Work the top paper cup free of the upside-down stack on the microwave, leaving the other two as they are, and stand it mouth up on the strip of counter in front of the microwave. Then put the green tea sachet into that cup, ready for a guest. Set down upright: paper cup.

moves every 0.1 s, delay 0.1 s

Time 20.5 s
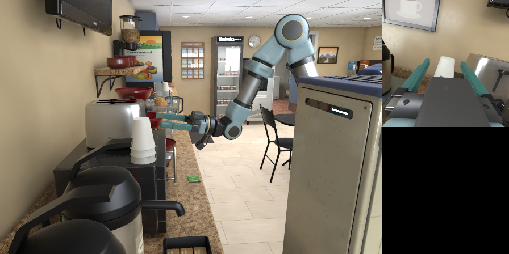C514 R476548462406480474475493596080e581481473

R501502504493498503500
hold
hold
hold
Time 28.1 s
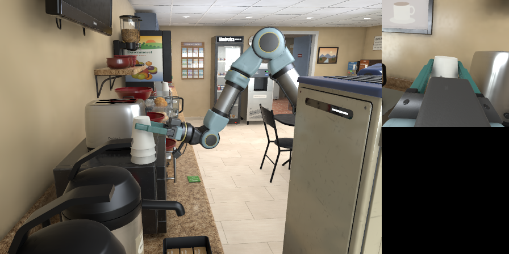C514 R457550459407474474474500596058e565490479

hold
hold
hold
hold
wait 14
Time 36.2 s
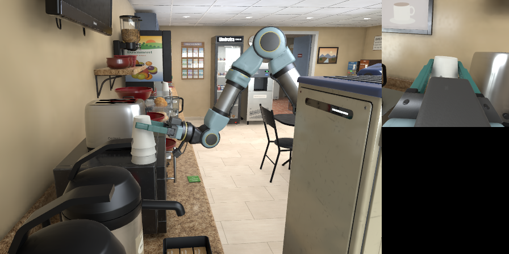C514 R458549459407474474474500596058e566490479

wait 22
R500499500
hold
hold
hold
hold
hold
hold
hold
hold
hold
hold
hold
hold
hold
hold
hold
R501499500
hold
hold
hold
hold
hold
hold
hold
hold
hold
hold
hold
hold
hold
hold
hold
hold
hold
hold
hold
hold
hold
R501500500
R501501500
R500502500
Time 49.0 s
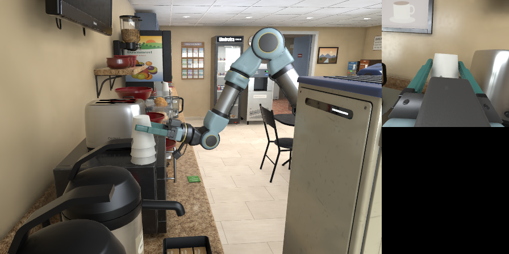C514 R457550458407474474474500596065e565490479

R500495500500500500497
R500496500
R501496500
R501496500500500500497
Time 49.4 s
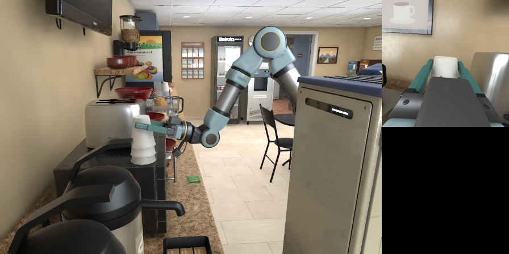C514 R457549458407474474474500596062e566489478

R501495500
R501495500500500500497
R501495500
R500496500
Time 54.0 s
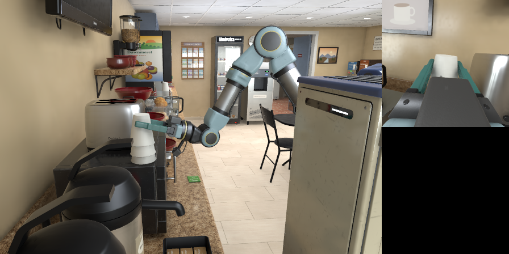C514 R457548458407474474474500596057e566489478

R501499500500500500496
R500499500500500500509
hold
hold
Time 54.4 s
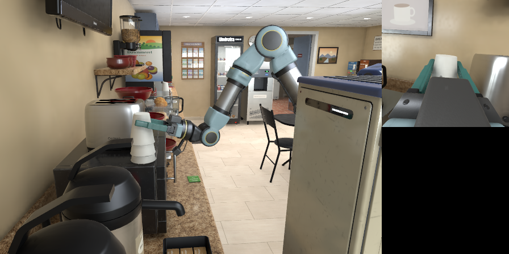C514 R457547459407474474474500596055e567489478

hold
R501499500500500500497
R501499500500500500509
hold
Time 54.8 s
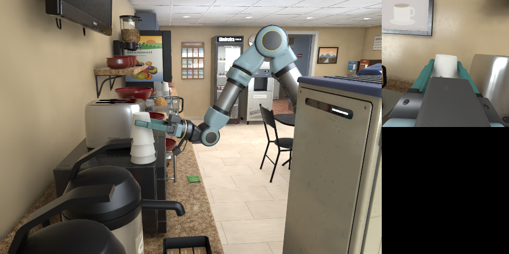C514 R457547458407474474474500596055e567489478

hold
hold
R501499500500500500509
hold
R501498500
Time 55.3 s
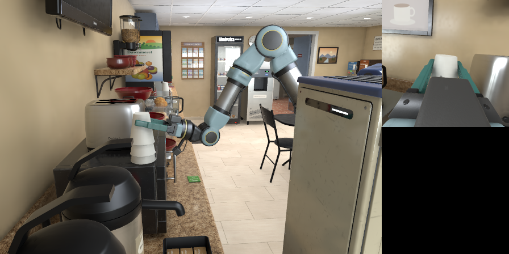C514 R457547458407474474474500596056e567489478

R500498500500500500509
R500498500
R501498500
R501498500
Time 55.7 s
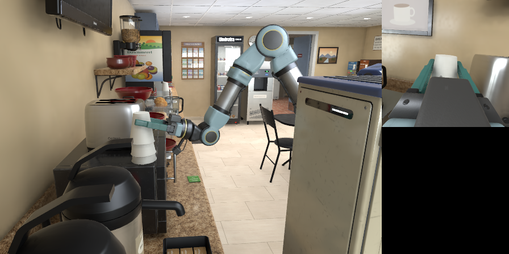C514 R457547458407474474474500596056e567488478

R501498500
R500498500
R501498500
R501498500
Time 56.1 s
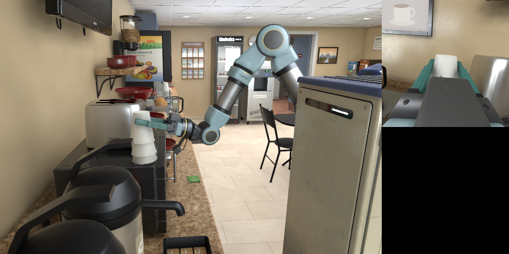C514 R457546458407474474474500596056e568488477

R501498500
R500498500500500500497
R500498500500500500496
R501498500500500500509
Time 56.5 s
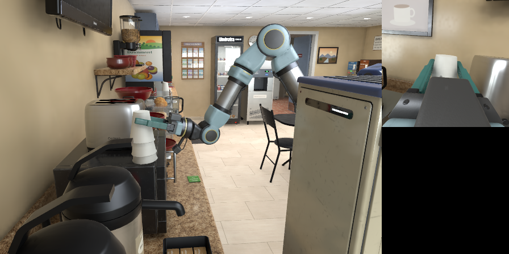C514 R457546458407474474474500596055e568488477

R501498500500500500497
R501498500500500500509
hold
R500498500
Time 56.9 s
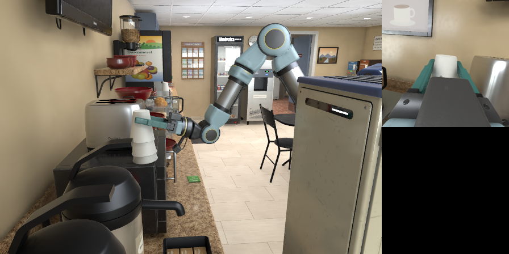C514 R457545458407474474474500596055e569487477

R500498500500500500509
hold
hold
R501499500
R501498500
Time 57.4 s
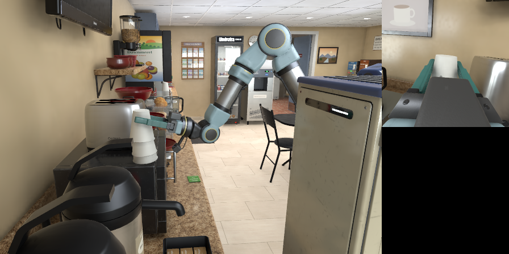C514 R457545458407474474474500596056e569487477

R501498500500500500509
R501498500
R500498500
R500498500
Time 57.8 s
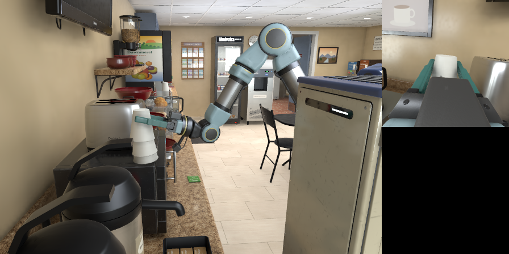C514 R457544458407474474474500596055e569487477

R501498500
R501498500
R501498500
R501498500
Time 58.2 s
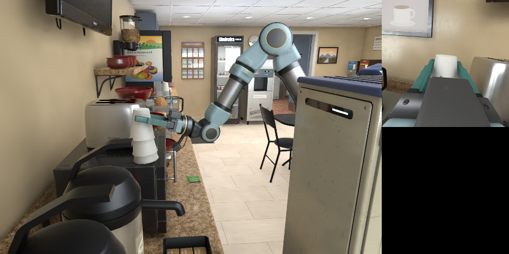C514 R457544458407474474474500596055e570487476

R501498500
R500498500
R500498500
R501498500
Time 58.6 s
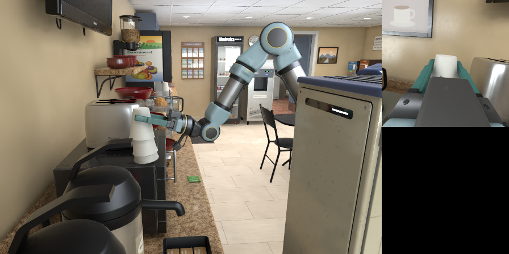C514 R457543458407474474474500596055e570486476

R501497500
hold
R500498500
hold
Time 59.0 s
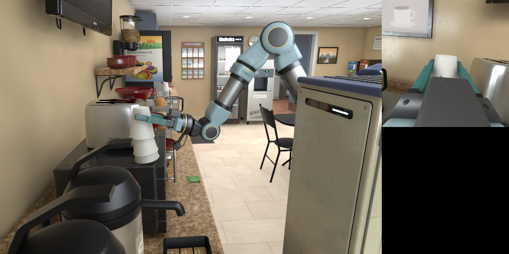C514 R457543458407474474474500596055e571486476

R501498500
R501498500
R501498500
hold
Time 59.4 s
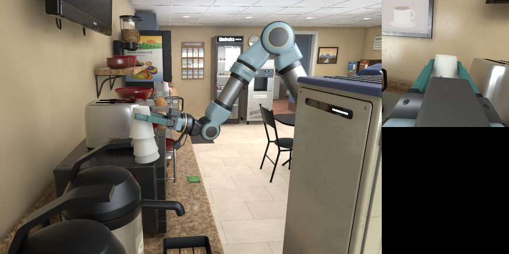C514 R457542458407474474474500596055e571486476

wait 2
R501498500
hold
R500498500500500500509
hold
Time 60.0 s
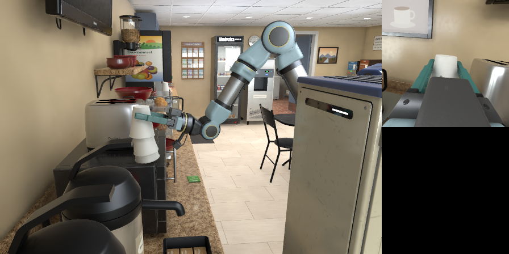C514 R458542458407474474474500596056e571486476

R501498500
R501498500
R501498500
hold
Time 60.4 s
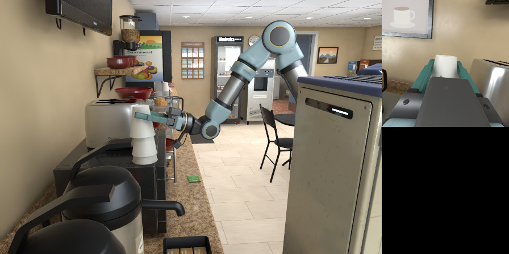C514 R457541458407474474474500596056e572486475

R501498500
R500498500500500500497
R500498500500500500496
R501498500500500500509
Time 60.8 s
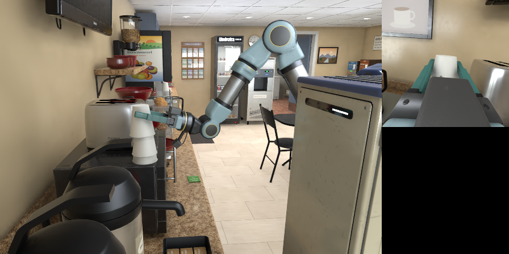C514 R457541458407474474474500596055e572485475

R501498500500500500497
hold
hold
R501498500500500500497
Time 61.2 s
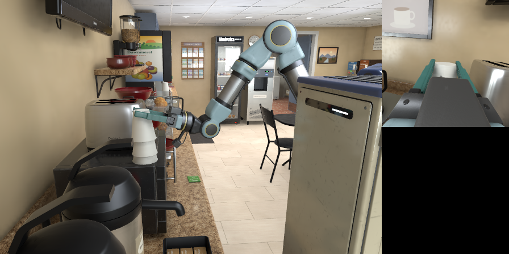C514 R457540458407474474474500596052e572485475

hold
R501498500500500500509
R500498500499500500497
R500498500499500501496
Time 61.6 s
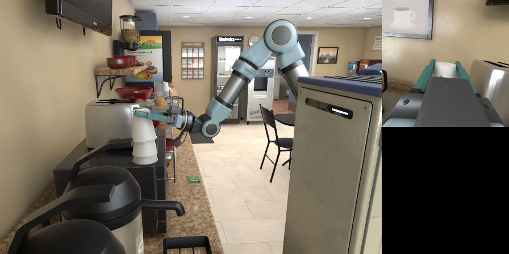C514 R458540458407475474474500596051e573485475

R501498500500500501509
R501499500500500500497
R501499500500500500509
hold
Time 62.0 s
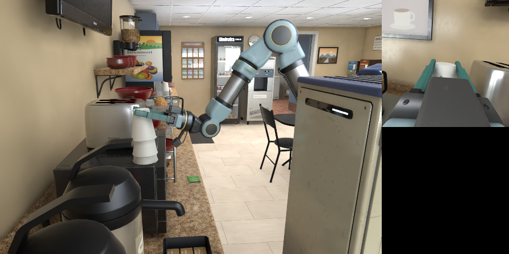C514 R458539458407474475474500596049e573485475

R500499500500500500497
R500499500500500500496
R501499500500500500509
R501499500500500500497
R501499501500500500496
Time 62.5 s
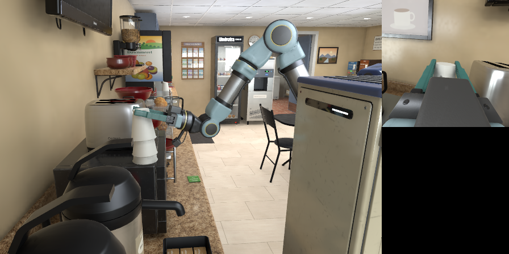C514 R457539458407474475474500596048e573485475

R500499501500500500509
hold
R501500500500500500497
hold
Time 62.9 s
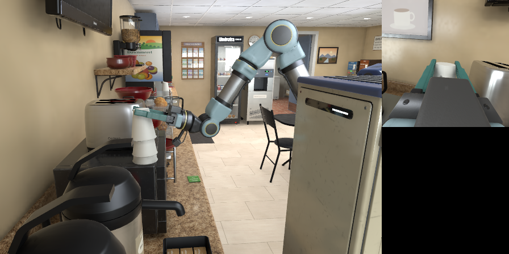C514 R457539459407474475474500596048e573485475

hold
hold
hold
hold
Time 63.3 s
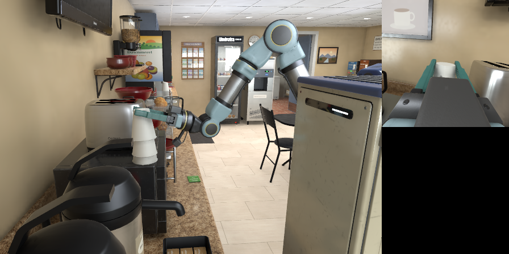C514 R458539459407474475474500596047e573485475

R501501500
R502503500500500500496
R502505500500500500509
R502507500
R502508500
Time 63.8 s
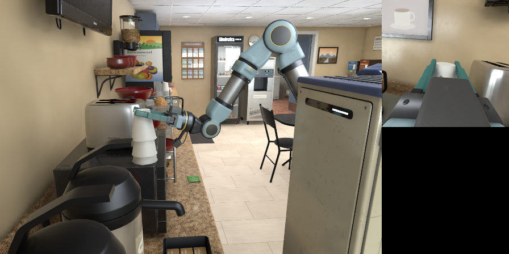C514 R458540458407474475474500596047e572485475

R502508500500500499509
R502507500500500499509
R502505500500500500519
hold
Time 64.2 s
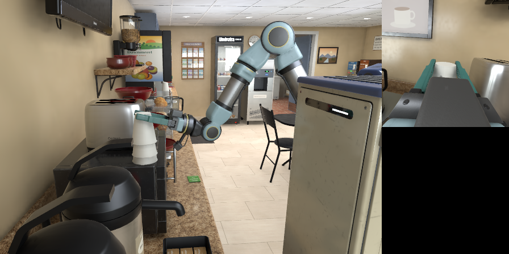C514 R459543459407474475474500596050e571486476

R501500500
hold
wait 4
R500498500
hold
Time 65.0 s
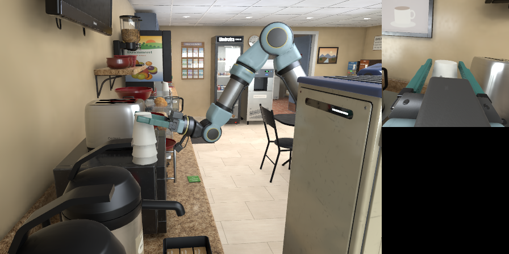C514 R459544458407474475474500596068e570487476

hold
hold
R501502500
R501506500
R500508500
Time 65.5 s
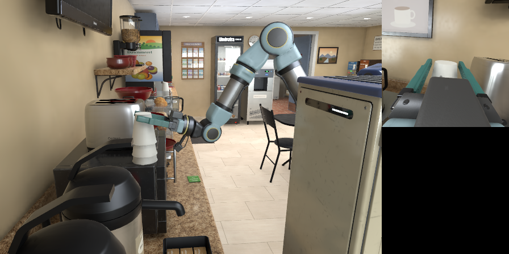C514 R459544458407474475474500596068e570487476

R500509500
R501508500
R501507500
hold
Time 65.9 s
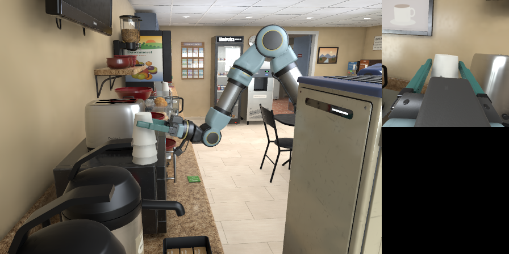C514 R459548458407474475474500596068e567489478

hold
R501499500500500500497
R501500500500500500496
hold
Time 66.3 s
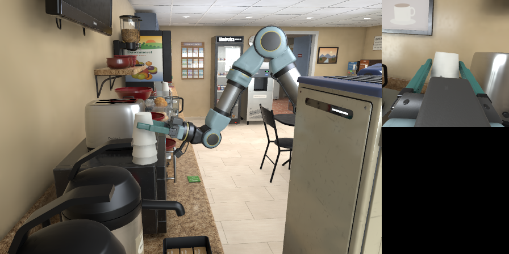C514 R459549458407474475474500596067e566489478

R500499500500500500497
hold
R501499500500500500497
hold
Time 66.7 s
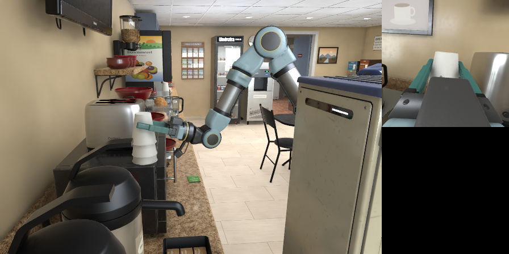C514 R459549458407474475474500596062e566489478

hold
R500499500500500500496
R500499500500500500509
R501499500500500500497
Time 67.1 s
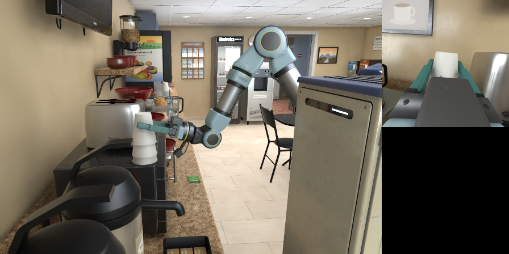C514 R459549458407474475474500596059e566489478

R501499500500500500496
R501499500500500500509
R500499500500500500497
R500498500
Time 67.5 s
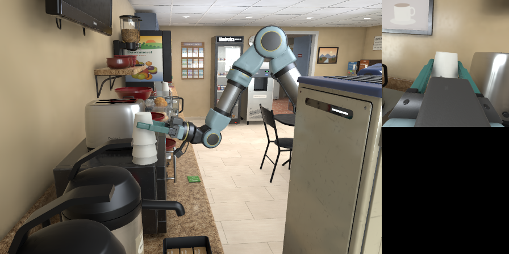C514 R459549458407474475474500596058e566489478

R501496500500500500509
R501495500
R501496500500500500497
R501497500500500500509
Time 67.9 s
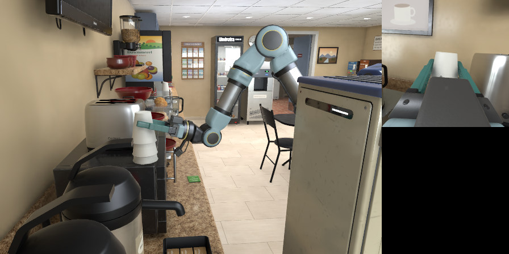C514 R459548458407474475474500596057e567488478

hold
R500499500500500500497
R500500500500500500509
hold
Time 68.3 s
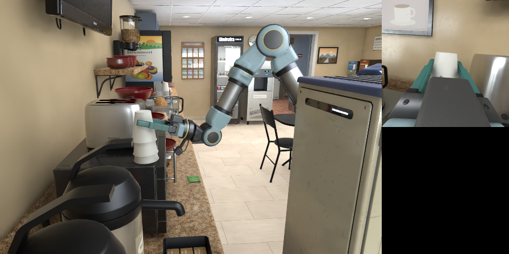C514 R459547458407474475474500596057e568488477

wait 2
R501499500500500500509
hold
R500499500500500500509
hold
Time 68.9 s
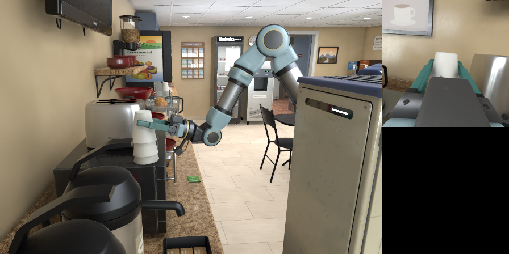C514 R459547458407474475474500596058e568488477

hold
R501499500
R501499500500500500509
hold
R501498500
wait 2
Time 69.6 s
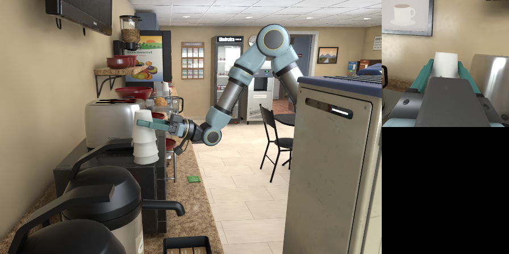C514 R459547458407474475474500596058e568488477

R500498500
hold
R501498500500500500509
hold
hold
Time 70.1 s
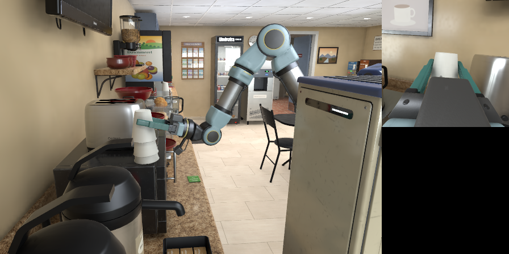C514 R459546458407474475474500596059e568488477

R500498500
hold
R501498500
R501498500
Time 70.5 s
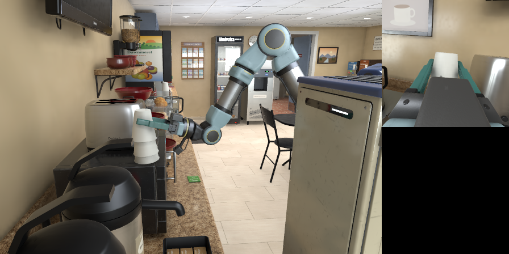C514 R459546458407474475474500596059e569487477

hold
hold
R501498500
hold
R500498500
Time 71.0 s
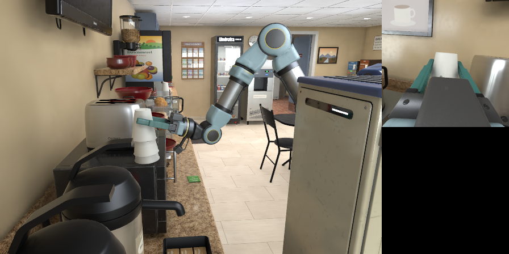C514 R459546458407474475474500596058e569487477

R500498500500500500497
R501498500500500500509
R501498500500500500509
hold
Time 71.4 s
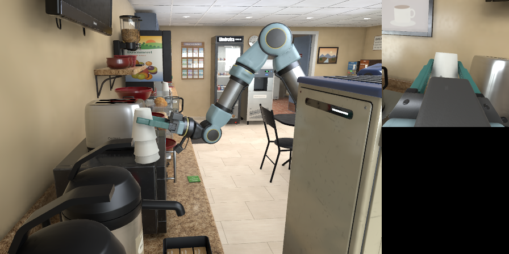C514 R459545458407474475474500596058e569487477

hold
R501498500
hold
R501498500500500500509
hold
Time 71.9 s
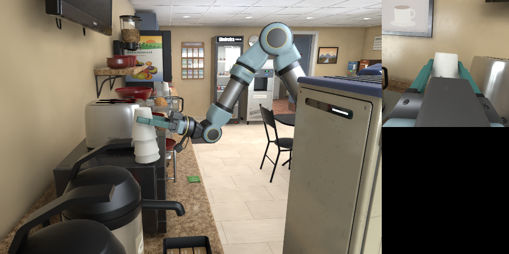C514 R459545458407474475474500596059e570487476

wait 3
R500499500
hold
hold
R501498500
hold
hold
